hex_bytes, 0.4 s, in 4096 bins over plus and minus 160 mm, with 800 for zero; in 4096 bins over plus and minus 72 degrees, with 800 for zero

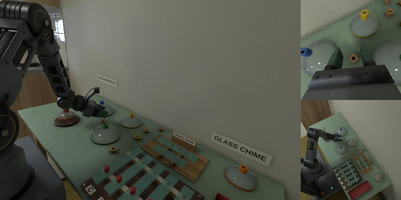R -220 372 723, 74 50 44, 51 1 -86, 49. Camera 439, 3 36 93, 100 -8 0

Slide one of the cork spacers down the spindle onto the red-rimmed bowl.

72D80088080080080079F
